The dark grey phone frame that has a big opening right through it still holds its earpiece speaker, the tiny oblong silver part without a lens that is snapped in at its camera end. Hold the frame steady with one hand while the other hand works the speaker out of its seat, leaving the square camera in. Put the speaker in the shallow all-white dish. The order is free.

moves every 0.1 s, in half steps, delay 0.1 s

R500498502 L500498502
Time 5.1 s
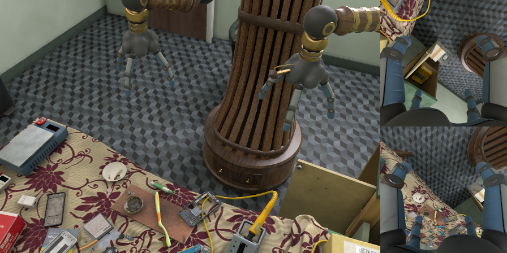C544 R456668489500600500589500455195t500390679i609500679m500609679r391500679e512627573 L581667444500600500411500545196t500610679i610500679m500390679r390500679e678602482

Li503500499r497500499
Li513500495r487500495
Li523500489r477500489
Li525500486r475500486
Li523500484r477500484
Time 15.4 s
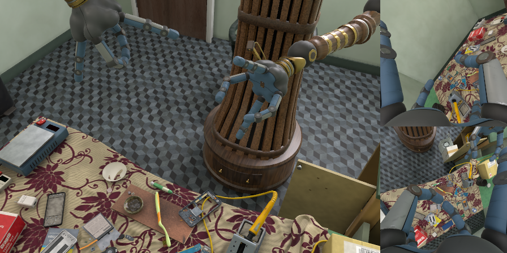C544 R456613427542591500501500400000t500487660i644500659m500507658r356500659e448556529 L526639411424515437436500577085t500552678i646500658m500448679r354500658e664624518

R502502502t500498504i505500496m500509506r495500496 L502500502
R502508502e505506493 L502508502e497510494
R503514504m500505503e503514492 L501516504e497518492
R501520504e505520493 L502522502e497524494
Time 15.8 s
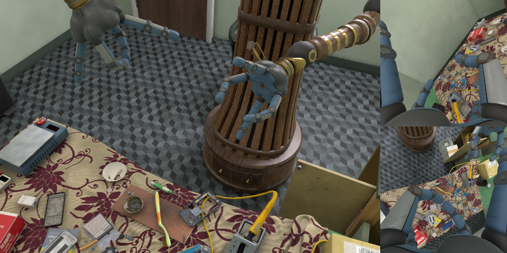C544 R456614427542591500501500400005t500487662i646500657m500511661r354500657e448557529 L526640411424516437436500577085t500552678i646500658m500448679r354500658e664625518

R502526502e505526491 L502528502e497530494
R502536502e505534491 L502536502e497538494
R502542502e507538491 L502540502e497542496
R502546502e507540491 L502546502e494542497
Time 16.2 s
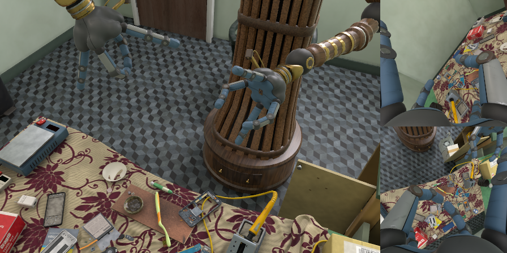C544 R456621427542591500501500400007t500487663i646500657m500513663r354500657e448564529 L526647411424516437436500577085t500552678i646500658m500448679r354500658e664632518

R504550502e507542491 L504550502e494542499
R504546502e507540491 L502546502e494542497
R502538502e505538493 L502540502e497540494
R502538502e505538493 L501540504e497540496
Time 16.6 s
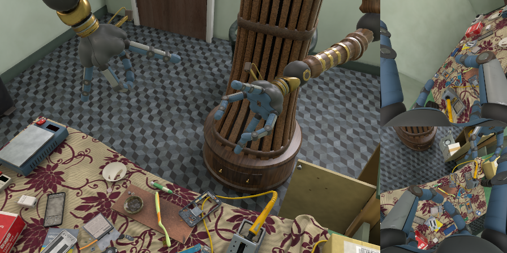C544 R457632427542591500501500400007t500487663i646500657m500513663r354500657e449574529 L526658411424515437436500577085t500552678i646500658m500448679r354500658e664641518

R502540502e505538493 L502540502e497540496
R502540502e507538491 L502540502e495540495
R502536502e505536491 L502538502e497540496
R502538502e505536493 L502538502e497540494
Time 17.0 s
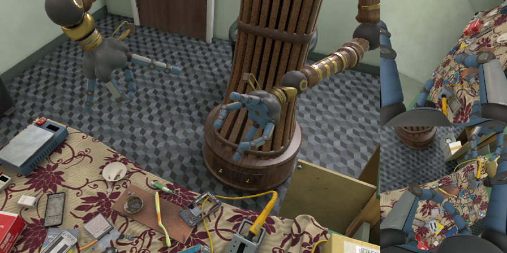C544 R456641427542591500501500400007t500487663i646500657m500513663r354500657e449583529 L526667411424515437436500577085t500552678i646500658m500448679r354500658e664650518

R502538502e505536493 L502538502e497540494
R502536502e505536493 L502536502e497540494
R502538502e505538493 L502538502e497540496
R501540504e505538493 L502538502e497540496
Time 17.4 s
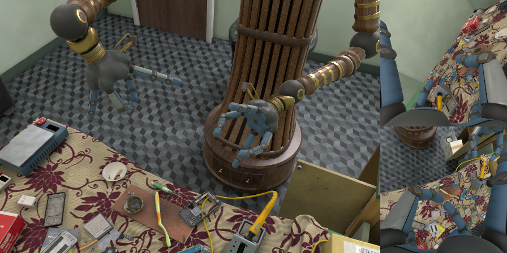C544 R456651427542591500501500400007t500487663i646500657m500513663r354500657e449594529 L526677411424515437436500577085t500552678i646500658m500448679r354500658e664662518

R502542502e505538493 L502542502e497540496
R502538502e505538493 L502540502e497540496
R504536502e505538493 L502538502e497540496
R502540502e505538493 L502538502e497540496
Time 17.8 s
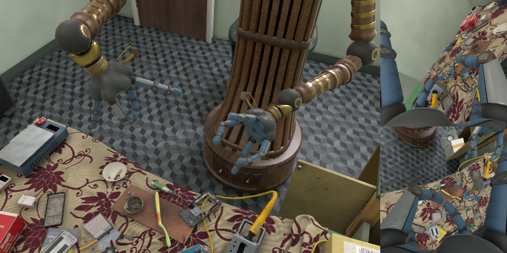C544 R456659427542591500501500400007t500487663i646500657m500513663r354500657e449601529 L526686411424515437436500577085t500552678i646500658m500448679r354500658e664669518

R502540502e505538493 L502538502e497540496
R502536502e505536493 L502538502e497540494
R502538502e505538493 L502540502e497540496
R502540502e505538493 L502542502e497540496
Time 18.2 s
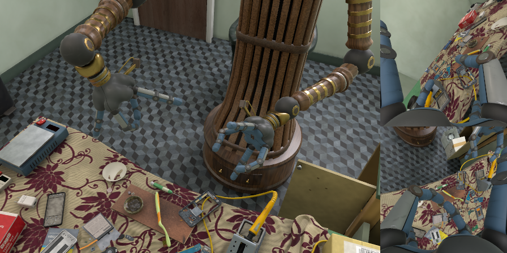C544 R457668427542591500501500400007t500487663i646500657m500513663r354500657e449610529 L526694411424515437436500577085t500552678i646500658m500448679r354500658e664678518

R502538502e505538493 L502538502e497540496
R502536502e505538493 L502536502e497540496
R502538502e505538493 L502538502e497540496
R502542502e505538493 L502540502e497540496
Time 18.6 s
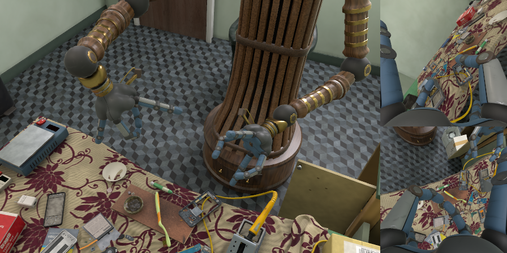C544 R456677427542591500501500400007t500487663i646500657m500513663r354500657e449619529 L526703411424516437436500577085t500552678i646500658m500448679r354500658e664687518

R502540502e505538493 L502540502e497540494
R502538502e505538493 L502538502e497540494
R502538502e505538493 L502540502e497540496
R502536502e505538493 L502538502e497540496
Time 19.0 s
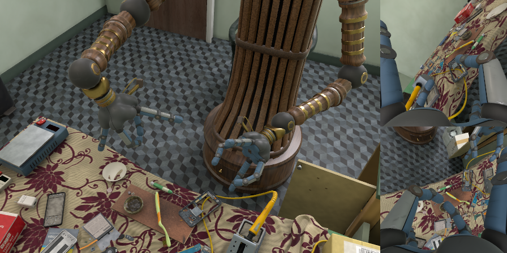C544 R456687427542591500501500400007t500487663i646500657m500513663r354500657e449628529 L526713411424515437436500577085t500552678i646500658m500448679r354500658e664696518

R502538502e505538493 L502538502e497540496
R502540502e505538493 L502538502e497540496
R502536502e503536494 L502538500e497540494
R502530502e503534494 L500532502e499540492
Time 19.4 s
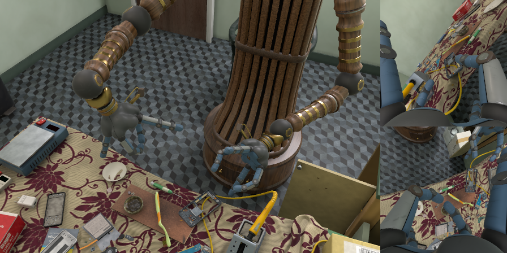C544 R456696427542591500501500400007t500487663i646500657m500513663r354500657e449637529 L526722411424515437436500577085t500552678i646500658m500448679r354500658e664705518

R502522502e503528492 L502522502e499534492
R502516502e505518493 L502514502e499522496
R502508502 L502510500e497510496
Le497502496
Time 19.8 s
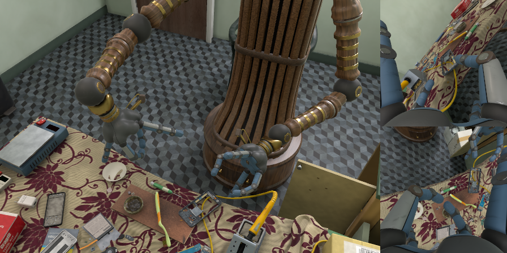C544 R456701427542591500501500400007t500487663i646500657m500513663r354500657e448644529 L526727411424515437436500577085t500552678i646500658m500448679r354500658e664712518

hold
hold
hold
L495506495
L485512488
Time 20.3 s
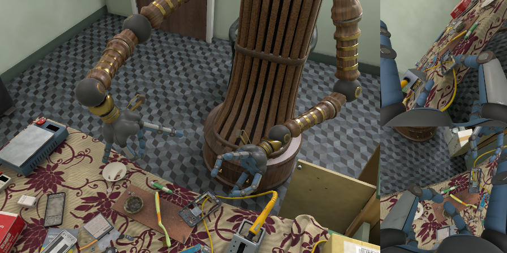C544 R457702427542591500501500400007t500487663i646500657m500513663r354500657e448644529 L526728411424515437436500577085t500552678i646500658m500448679r354500658e664712518

L474522481
L467530476
L469530476502498500500
L476526481
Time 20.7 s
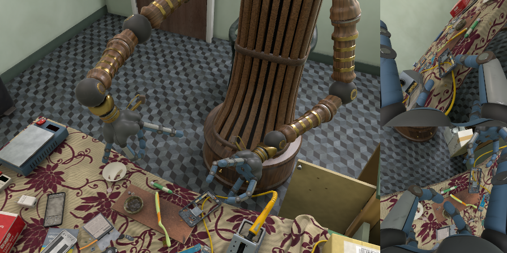C544 R457702427542591500501500400007t500487663i646500657m500513663r354500657e448644529 L521733407424515437437500577085t500552678i646500658m500448679r354500658e657713514

L485518490
L495508495
hold
hold
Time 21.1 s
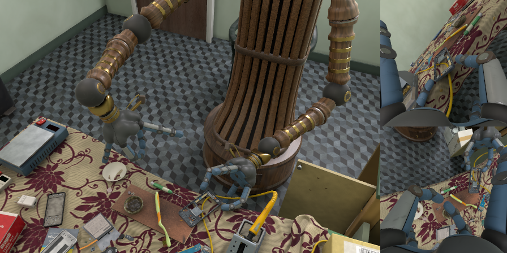C544 R456702427542591500501500400007t500487663i646500657m500513663r354500657e448644529 L517737403424516437436500577085t500552678i646500658m500448679r354500658e651714513

R502498500
hold
Lt500498500m500502500
Lt500496500m500504500
hold
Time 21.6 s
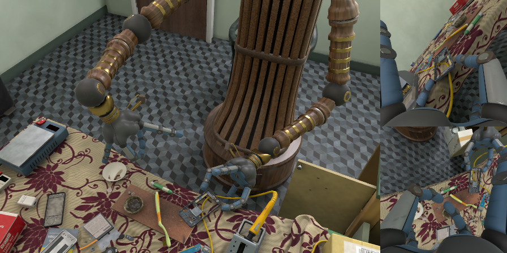C544 R457702427542591500501500400007t500487663i646500657m500513663r354500657e449644529 L517737403424516437436500577085t500552678i646500658m500448679r354500658e651714513

Lt500496500m500504500
Lt500496500m500504500
Lt500496500m500504500
Lt500496500m500504500
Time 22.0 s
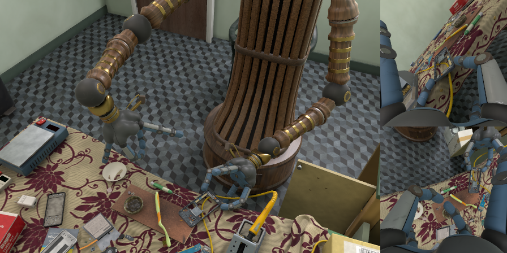C544 R456702427542591500501500400007t500487663i646500657m500513663r354500657e448644529 L517737403424516437436500577074t500546678i646500658m500453678r354500658e651714513

Lt500496500m500504500
Lt500501500m500499500
Lt500494498i498500501m500511497r502500501
Lt500486495i495500505m500522492r505500505
Lt500480492i492500507m500529488r509500507
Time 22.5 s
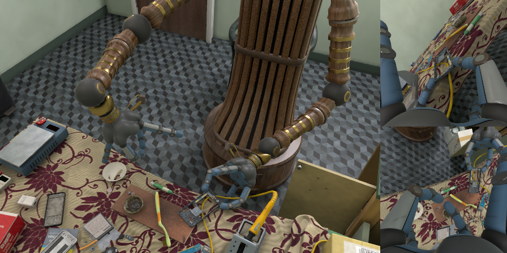C544 R456702427542591500501500400007t500487663i646500657m500513663r354500657e448644529 L517737403424516437436500577068t500544678i644500659m500456678r356500659e651714513

Li492500506r509500507
Lt500479492i492500506m500528488r508500506
Lt500480492i492500506r508500506
Li492500505r508500505
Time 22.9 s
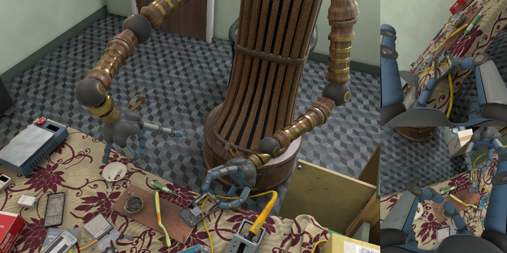C544 R456702427542591500501500400007t500487663i646500657m500513663r354500657e448644529 L517737403424516437436500577066t500542678i635500666m500457678r366500667e651714513

Li492500505r507500504
L502498502i492500505r505500503
R502496498498500500500 L499492506i492500505r506500503
R503494492496500499500 L498482512i492500504r506500503
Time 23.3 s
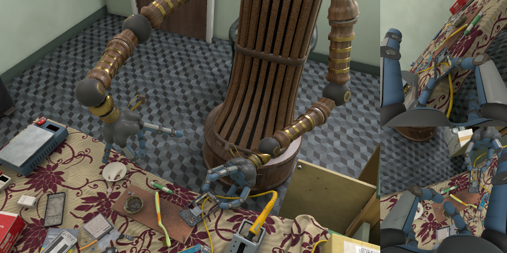C544 R456702427542591500501500400007t500487663i646500657m500513663r354500657e449644529 L517737404424516437436500577066t500542678i626500672m500457678r374500672e651714513

R504492486494500499500 L495470520498504500500i496500502
R503490478490500501500 L491460525494510501500i498500501r505500502
R502486468486498500500 L486452528490516501500i497500501r505500502
R505482462484498500500 L484448530488522500500
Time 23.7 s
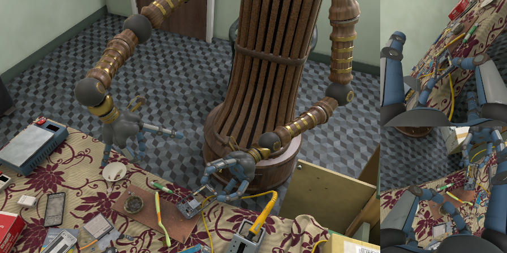C544 R457700422542590495501494400007t500487663i646500657m500513663r354500657e449644528 L514730408421514440440502580066t500542678i621500675m500457678r381500675e654713512

R506480456484498500500 L484446530486528502500
R506480452482498500500 L482446528484530502500i498500501r502500501
R506480454482498500500 L482446518484532502500
R503482460482498500500 L481446508482532502500
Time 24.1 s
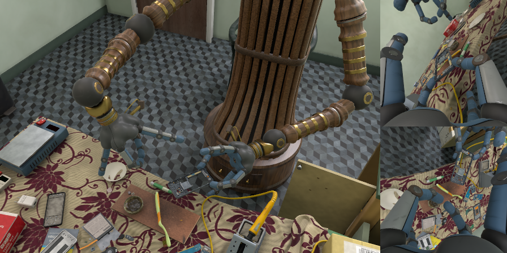C544 R458696411543589485503482402007t500487663i646500657m500513663r354500657e452641524 L510718415411508456457511589066t500542678i617500677m500457678r384500677e664704497

R502484466484498498500 L483444492482532502500
R503488474488500498500 L482444482484532502500
R504492484492500501500 L477448475486528502500e483410397
R501494492 L473454476486524502500e468428419
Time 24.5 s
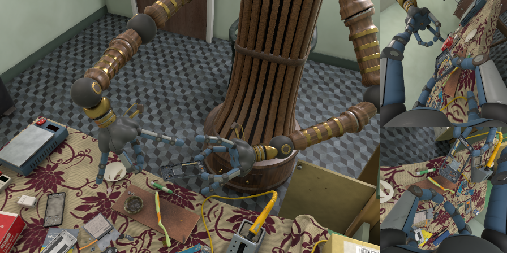C544 R458694404544587477505472404007t500487663i646500657m500513663r354500657e454640521 L505707413403503477478522595066t500542678i616500677m500457678r383501677e669686472

R500496498498500500500 L467470488490518501500e461452443
L467482492492512499500e459472462
L472490496e464486479
L482494500498502502500
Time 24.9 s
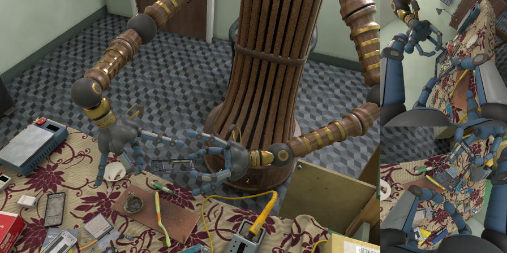C544 R458693403544586476505471404007t500487663i646500657m500513663r354500657e454640521 L498701410401501489490529595066t500542678i616500677m500457678r384500677e662674459

hold
L500498502
hold
hold
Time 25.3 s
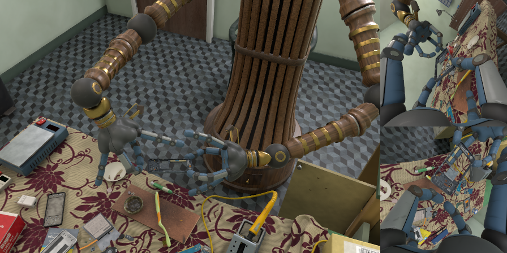C544 R458693403544586476505471404007t500487663i646500657m500513663r354500657e454640521 L496701410401501490490529595066t500542678i616500677m500457678r384500677e659674458

R510498503496500499500
R519500507492502497500
R527502508490502497500e489528521
R531500508490500497500
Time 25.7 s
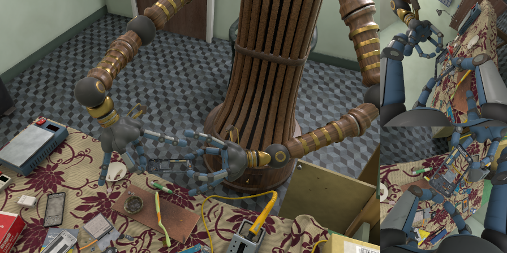C544 R461694403545585472504467406007t500487663i646500657m500513663r354500657e453643524 L496701410401501490490529595066t500542678i616500677m500457678r384500677e659674458

R531502506490500497500
R522506503
R514510502496500498500
R508510499
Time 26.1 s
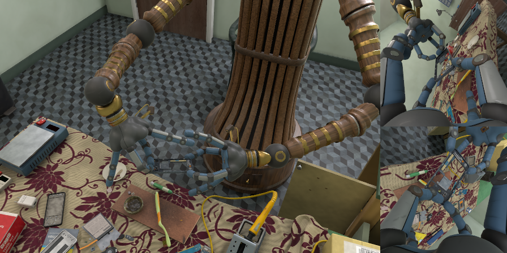C544 R466695403546583468503462407007t500487663i646500657m500513663r354500657e451649529 L496701410401501489490529595066t500542678i616500677m500457678r384500677e660674458

R504508501
R502504500
R500500500
R502498498
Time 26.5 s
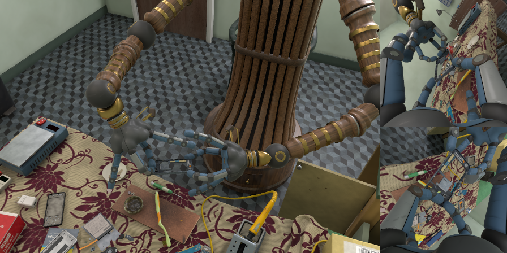C544 R467697403547582467503462408007t500487663i646500657m500513663r354500657e452650529 L496701410401501489490529595066t500542678i616500677m500457678r384500677e659674458

R502496496
R502496496
hold
hold
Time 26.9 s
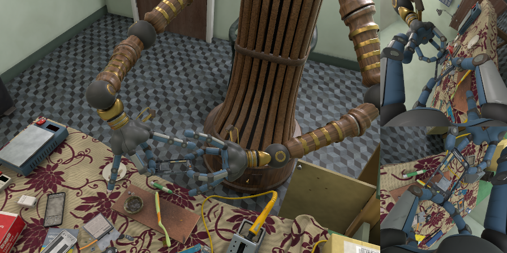C544 R467696402547582467503462408008t500486663i646500657m500513663r354500657e452650528 L496701410401501489490529595066t500542678i616500677m500457678r384500677e660674458

R499498506t500501500
R499500508
hold
hold
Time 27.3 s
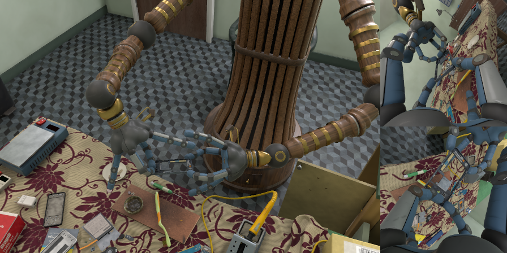C544 R467697402547582467503462408007t500487663i646500657m500513663r354500657e452650528 L496701410401501489490529595066t500542678i616500677m500457678r384500677e660674458

hold
Rt500505500m500495500
hold
R502500502t500500499m500495500 Lm502529488
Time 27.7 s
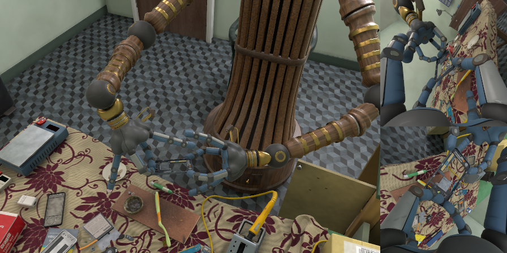C544 R467697402547582467503462408005t500488664i646500657m500512664r354500657e452650528 L496701410401501489490529595066t500542678i616500677m500457678r384500677e660674458

Rt500501497i498500501m500498497r502500501
Ri497500502r503500502
Ri497500502r503500502 L500498502
Ri496500503r504500503
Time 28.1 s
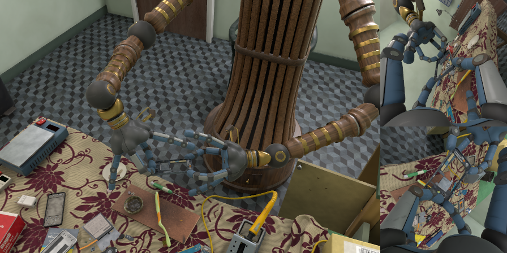C544 R467697402547582467503462408005t500487663i644500659m500512663r356500659e452650528 L496701410401501489490529595066t500542678i616500677m501457678r384500677e660674458

hold
Lm499529488
R501494504i498500502r502500502
R501490504
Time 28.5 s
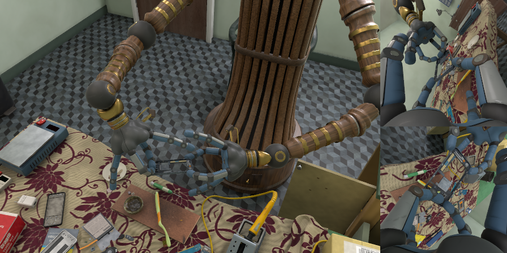C544 R467697402547582467503462408005t500487663i641500662m500512663r359500662e452650528 L496701410401501489490529595066t500542678i616500677m501457678r384500677e659674458

R499488506
R499486506
R499484506
R501486506
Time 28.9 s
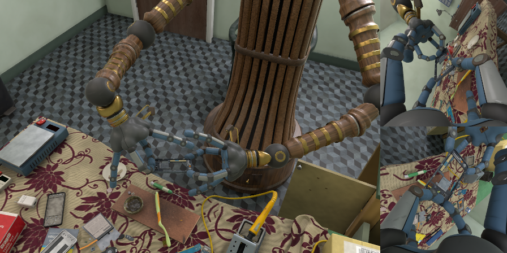C544 R467695403547582467503462408005t500487663i639500663m500512663r361500663e451650529 L496701410401501489490529595066t500542678i616500677m500457678r384500677e659674458

R501490504
R499494504
hold
hold
